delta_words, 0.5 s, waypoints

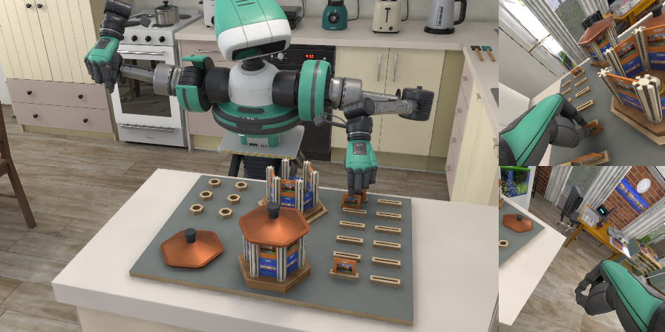R -403 431 1300, 0 100 0, -38 0 -92, 0, tips 13 41 123, 19 51 125, 6 44 68, -10 41 60, -21 40 55. L 243 654 1062, -1 100 -10, 11 10 99, 0, tips 15 -40 124, 16 -53 126, 6 -44 70, -10 -40 62, -21 -39 56. Base. Camera 718, -1 47 88, 100 3 0

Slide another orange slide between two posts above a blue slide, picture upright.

Rt501503499i500498499m500500500r500500500l500500500 L left 28 up 74 away 38 cw 1 tipright 3t501492498i501508498m500500496r500499497l500499496 B500500500
